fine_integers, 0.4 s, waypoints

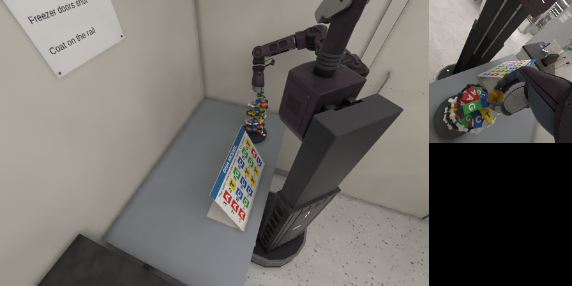R 426 -44 1087, 0 0 -100, -90 43 -1, 20, tips 13 22 105, 21 55 106, 6 54 105, -8 36 47, -18 35 43. Base. Camera -348 507 1752, 62 -22 -76, -38 -92 -5
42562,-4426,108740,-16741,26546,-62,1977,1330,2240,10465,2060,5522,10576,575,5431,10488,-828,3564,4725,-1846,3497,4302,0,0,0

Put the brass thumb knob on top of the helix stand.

42615,-4324,107657,-16744,26547,-66,465,1554,4064,9942,1840,4234,10177,544,4818,10260,-833,3571,4703,-1805,3457,4313,2,1,3
